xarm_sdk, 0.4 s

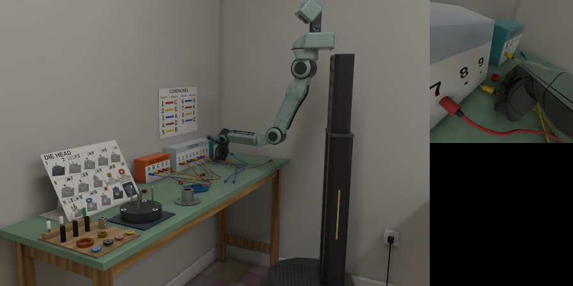R 617 -313 -3, 34 -5 -94, -14 -99 0, 0, tips 24 45 128, 27 62 130, 8 53 78, -13 50 70. Base. Camera 202 2208 586, 16 -97 -18, -99 -16 0
arm.set_servo_cartesian([616.9, -313.5, -3.0, -180.0, -19.9, -8.0])
arm.set_gripper_position(0)
arm.move_thumb(23.6, 45.1, 128.1)
arm.move_index(26.8, 61.8, 130.4)
arm.move_middle(8.4, 52.8, 77.6)
arm.move_ring(-13.3, 49.5, 70.3)
base.move(0.0, 0.0, 0.0)

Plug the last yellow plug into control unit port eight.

arm.set_servo_cartesian([591.1, -309.6, -0.2, -180.0, -20.0, -8.0])
arm.set_gripper_position(3)
arm.move_thumb(22.6, 48.2, 127.2)
arm.move_index(25.8, 57.8, 128.5)
arm.move_middle(8.4, 53.8, 75.6)
arm.move_ring(-13.4, 52.2, 67.6)
